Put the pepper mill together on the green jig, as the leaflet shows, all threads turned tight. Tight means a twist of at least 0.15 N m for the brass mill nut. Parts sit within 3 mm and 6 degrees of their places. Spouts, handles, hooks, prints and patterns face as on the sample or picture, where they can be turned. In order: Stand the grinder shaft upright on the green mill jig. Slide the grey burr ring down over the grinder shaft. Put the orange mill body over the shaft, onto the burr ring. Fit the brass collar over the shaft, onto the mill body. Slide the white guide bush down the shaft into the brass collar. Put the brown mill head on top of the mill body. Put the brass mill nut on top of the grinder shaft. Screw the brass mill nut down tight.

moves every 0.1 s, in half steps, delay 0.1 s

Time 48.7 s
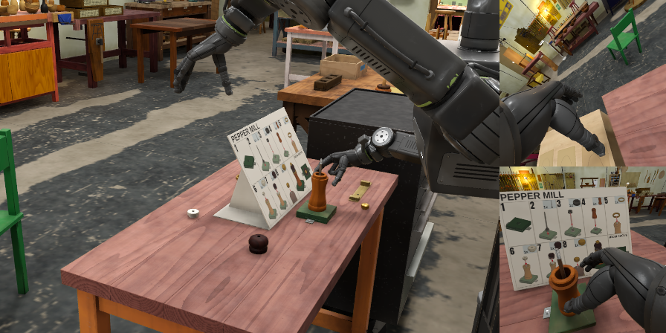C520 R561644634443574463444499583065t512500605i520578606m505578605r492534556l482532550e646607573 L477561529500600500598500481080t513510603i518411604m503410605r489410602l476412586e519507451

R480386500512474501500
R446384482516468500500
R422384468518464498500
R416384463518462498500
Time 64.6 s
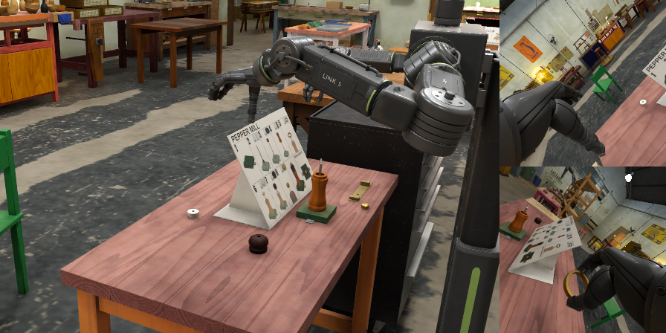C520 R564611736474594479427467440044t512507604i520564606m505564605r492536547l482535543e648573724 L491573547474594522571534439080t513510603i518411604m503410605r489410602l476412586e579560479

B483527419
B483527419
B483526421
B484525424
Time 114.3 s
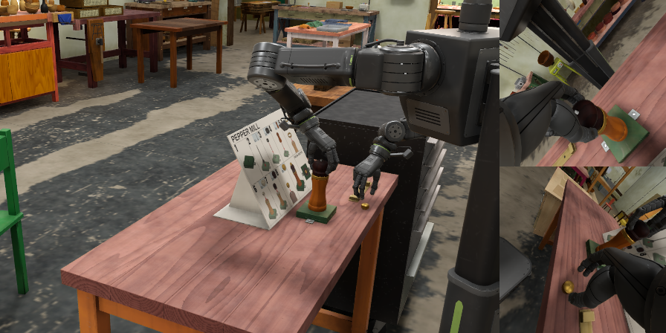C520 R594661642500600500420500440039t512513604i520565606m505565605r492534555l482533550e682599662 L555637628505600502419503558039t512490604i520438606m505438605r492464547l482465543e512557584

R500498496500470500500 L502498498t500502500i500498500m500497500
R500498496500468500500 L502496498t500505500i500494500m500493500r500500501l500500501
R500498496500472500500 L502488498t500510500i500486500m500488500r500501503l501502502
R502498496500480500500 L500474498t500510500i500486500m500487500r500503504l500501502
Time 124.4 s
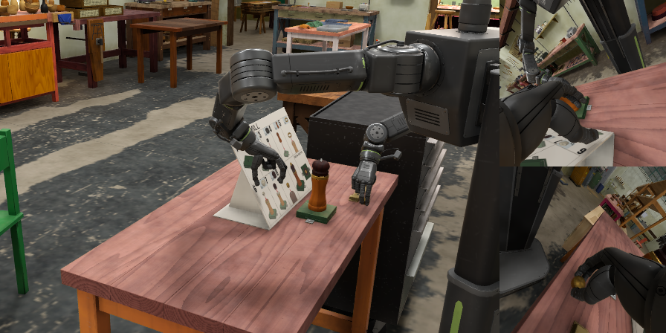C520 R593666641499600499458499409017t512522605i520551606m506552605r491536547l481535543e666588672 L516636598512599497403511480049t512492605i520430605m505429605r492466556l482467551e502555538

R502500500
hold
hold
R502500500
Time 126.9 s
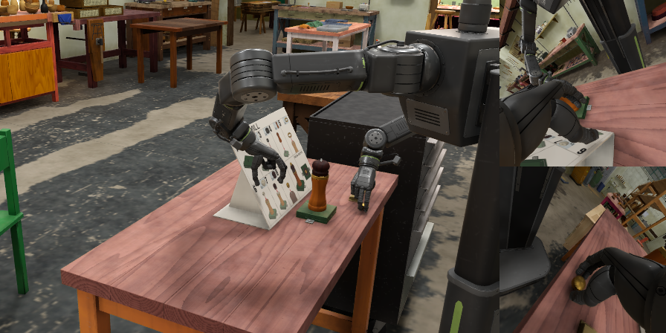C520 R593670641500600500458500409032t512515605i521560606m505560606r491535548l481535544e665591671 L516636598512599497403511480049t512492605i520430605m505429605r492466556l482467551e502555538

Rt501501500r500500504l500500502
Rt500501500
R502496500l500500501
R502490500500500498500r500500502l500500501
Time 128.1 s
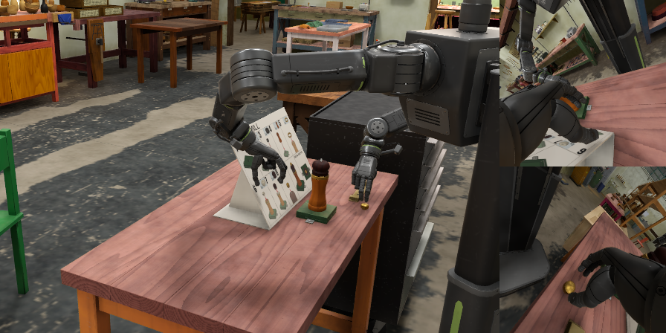C520 R594661641501600500458501409040t513513605i520566605m505565606r491534556l482533550e666585674 L516636598512599497403511480049t512492605i520430605m505429605r492466556l482467551e502555538

hold
hold
R502510500
R502520498
R502536498498502502500
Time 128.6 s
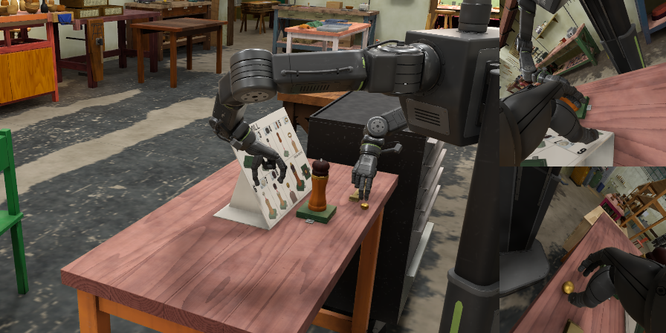C520 R593662641501600500458500409040t513513605i520566605m505565606r491534556l482533550e666586673 L516636598512599497403511480049t512492605i520430605m505429605r492466556l482467551e502555538

R502544498t500503500i500497500m500496500
R502544500t500505500i500495500m500494500
R504534500t500505500i500495500
R504520498t500505500i500495500m500494500
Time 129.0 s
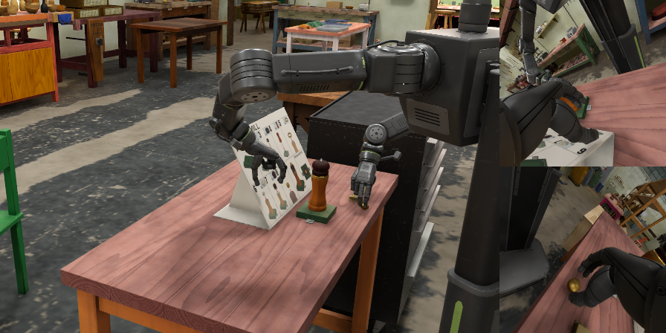C520 R593668641500600499458499409035t513515605i520563605m505562606r491534556l482533550e665589672 L516636598512599497403511480049t512492605i520430605m505429605r492466556l482467551e502555538

Rt500504500i500495500m500494500
Rt500504500i500495500m500494500
R502500500t500505500i500495500m500494500
R502500500t500505500i500495500m500494500
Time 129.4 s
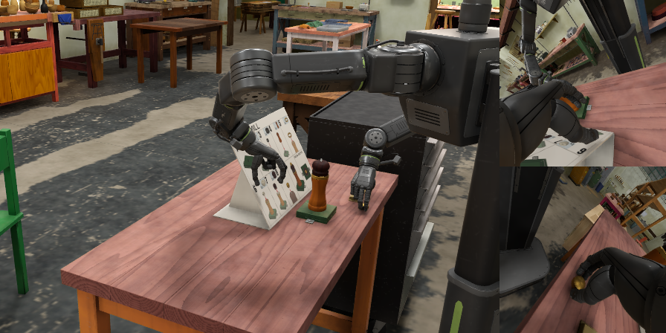C520 R593670641500600499458499409023t513520605i520557605m505555606r491534556l482533550e665590671 L516636598512599497403511480049t512492605i520430605m505429605r492466556l482467551e502555538

Rt500500499i500495500m500499499
Ri500494500
Rt500507498i500498499m500496498
Rt501514497i499497498m500493498r500500498l501501498
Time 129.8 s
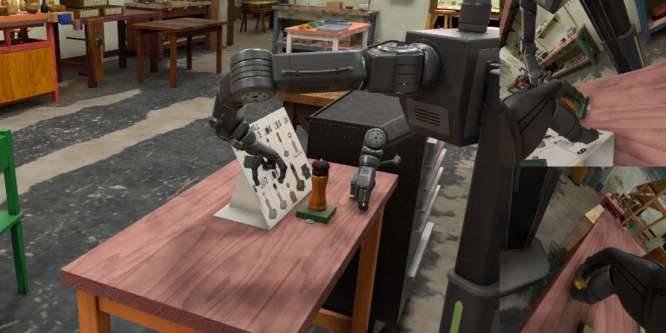C520 R593670641500600499458499409020t513520604i520552606m505553605r491534556l482533550e665590671 L516636598512599497403511480049t512492605i520430605m505429605r492466556l482467551e502555538

Rt501513498i499499499
Rt501513498i499496499r500500497
Rt501512497m500493497l500500498
R502492500i499494498m500492497r500500498
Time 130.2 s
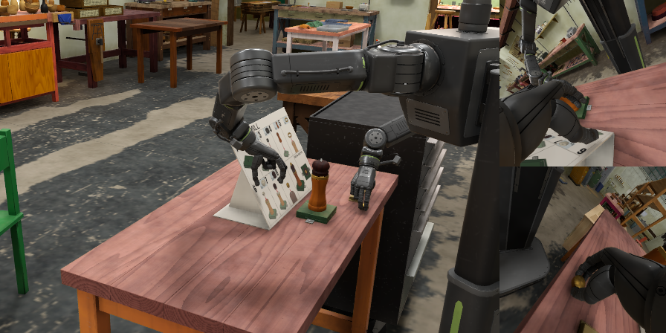C520 R593670641500600499458499409018t513523605i520554605m505552606r492534554l482534548e665590671 L516636598512599497403511480049t512492605i520430605m505429605r492466556l482467551e502555538

R502480500t500513497r500500498l500500498
R500454498500498500500r500500498l500500498
R494424497500496500500m499492497r500500498e500460522
R485394494500494500500r500500498l500501498e495446527
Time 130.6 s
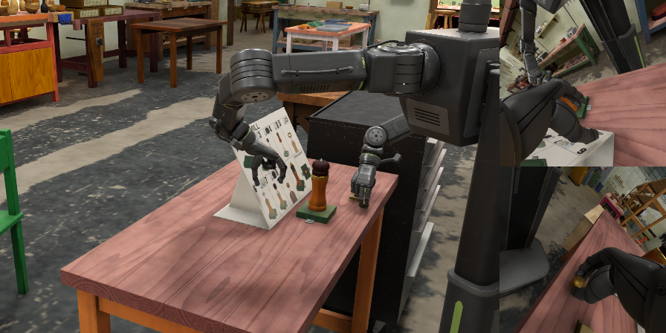C520 R593668641500600499458499409017t513522605i520553605m506552606r492534551l482534546e666589671 L516636598512599497403511480049t512492605i520430605m505429605r492466556l482467551e502555538

R477374490500490500500t501515496r500500498e485440528
R466366486500486500500t501516495i499494498m500491496r500501498l500501498e473440525
R458362482500484500500t501517495e458440523
R439374476500482500500i499493498r500501499
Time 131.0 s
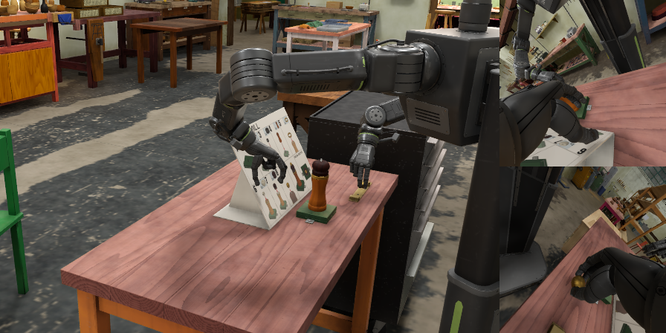C520 R590649640500600500462500407017t513523605i520553605m505552606r492534549l482535544e664580676 L516636598512599497403511480049t512492605i520430605m505429605r492466556l482467551e502555538

R416398467500482500500r500501499
R399414461500482500500m499490496
R393416459500482500500
R395424459500484500500
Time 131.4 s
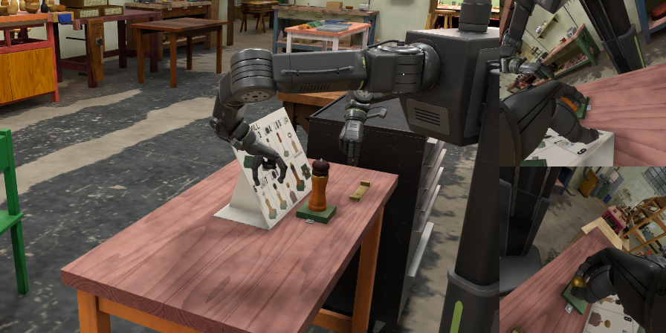C520 R578632636500600500471500404017t513523605i520553605m505552606r492535548l482535543e652573677 L516636598512599497403511480049t512492605i520430605m505429605r492466556l482467551e502555538

R397448459500484500500e385478462
R412478463502486500500
R433500473502488502500
R458510482
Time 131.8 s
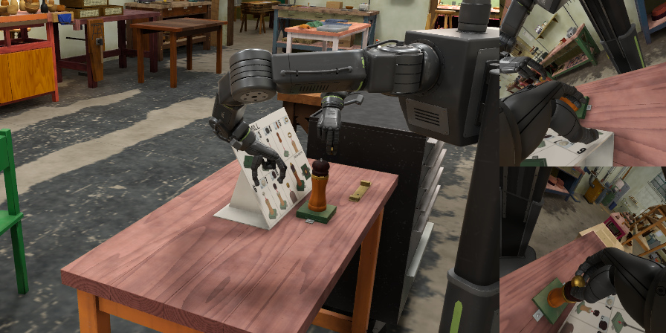C520 R560623630501600500480500402017t513523605i520553605m505552606r492535547l482535543e633570672 L516636598512599497403511480049t512492605i520430605m505429605r492466556l482467551e502555538

hold
hold
hold
R502500500
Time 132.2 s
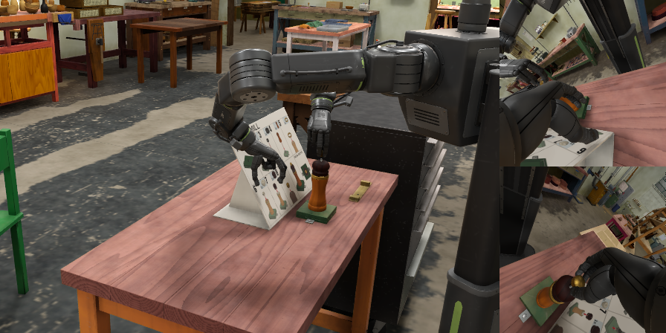C520 R555624628500600501484501401017t513523605i520553605m505552606r492535547l482535543e627570668 L516636598512599497403511480049t512492605i520430605m505429605r492466556l482467551e502555538

hold
hold
R502502500498500500500
R504506500
R504508502t500516495m500490495r500501499
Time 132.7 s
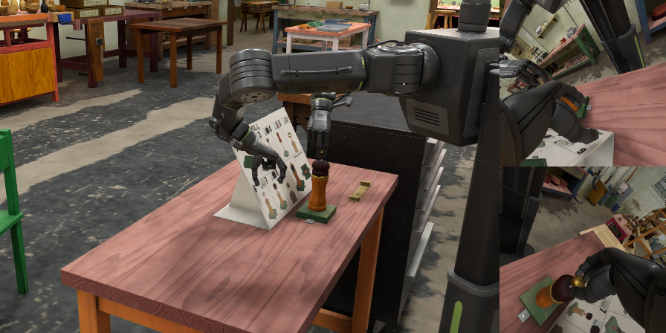C520 R555624628500600500484500401017t513523605i520553605m505552606r492535547l482535543e627571668 L516636598512599497403511480049t512492605i520430605m505429605r492466556l482467551e502555538

R504510500
R504510500
R504512500
R504510500
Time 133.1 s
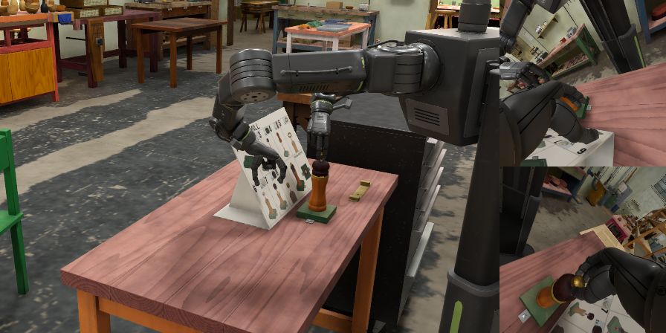C520 R555626628500600500484500401017t513523605i520552605m505551605r492536547l482535543e627572668 L516636598512599497403511480049t512492605i520430605m505429605r492466556l482467551e502555538

R504510500
hold
hold
R502498500
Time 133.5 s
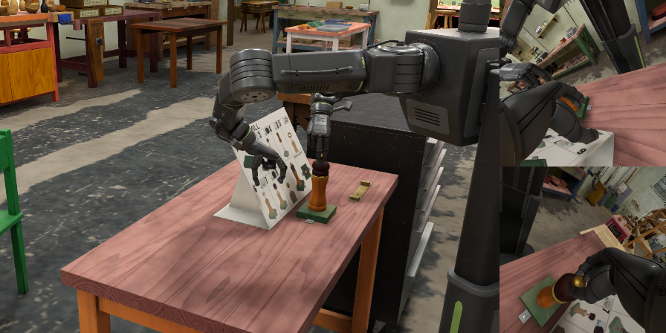C520 R555627628500600500483500401017t513522605i520552605m505551605r492536547l482535543e627573668 L516636598512599497403511480049t512492605i520430605m505429605r492466556l482467551e502555538

hold
hold
hold
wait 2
R504500500500534500500
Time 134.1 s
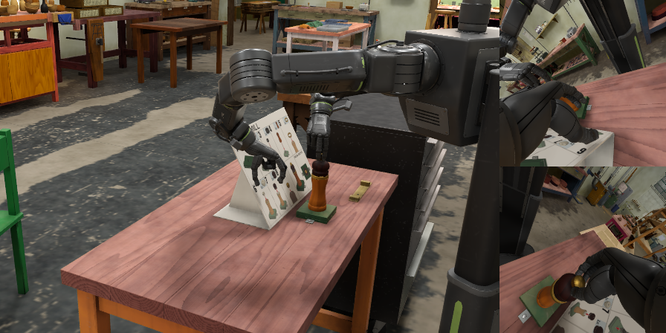C520 R555627628500600500484500401017t513522605i520552605m505551605r492536547l482535543e627573668 L516636598512599497403511480049t512492605i520430605m505429605r492466556l482467551e502555538

R504500502500568500500t499516495i499495498m500491496
R504500502500594500500
R504500502498602500500e552478533
R504500500498600502500
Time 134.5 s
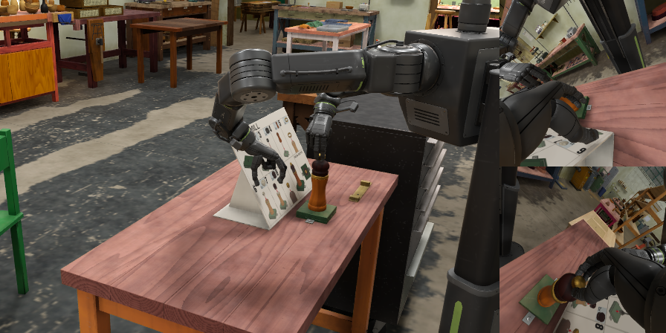C520 R555627628501600501457501410017t512522605i520552605m505551605r492536547l482535543e632572671 L516636598512599497403511480049t512492605i520430605m505429605r492466556l482467551e502555538

R504500498496594502500t502515496i499496499
R504500496498592502500
R502500496498592502500
R502500498498596502500
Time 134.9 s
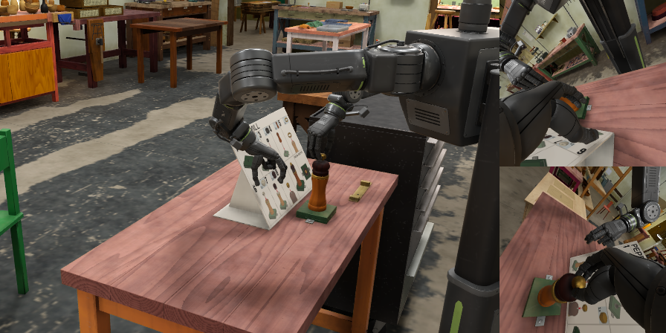C520 R555627628501600501417501445017t511522605i520552605m505552605r492536547l482535543e638568675 L516636598512599497403511480049t512492605i520430605m505429605r492466556l482467551e502555538

R502500498498600502500
R502500500500606502500
R502500500500604504500
R500498500500580504500t503515496
